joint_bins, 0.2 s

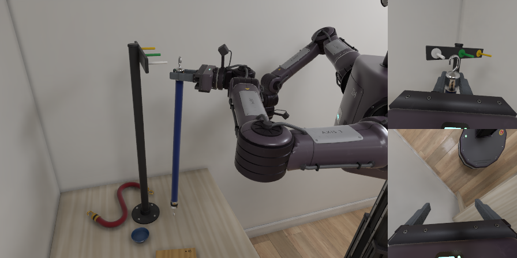R joints -44 111 12 119 -53 -2 128, 350 -372 261, 0 0 -100, 0 100 0, 110. L joints 89 31 -88 109 3 -85 -94, 640 32 659, 99 10 0, 10 -99 0, 28. Torso joints 872. Base. Camera 348 774 902, 25 -84 -48, -95 -31 3

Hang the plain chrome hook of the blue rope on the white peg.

128 128 128 128 128 128 128 255 128 132 128 130 128 130 128 0 128 128 128 128
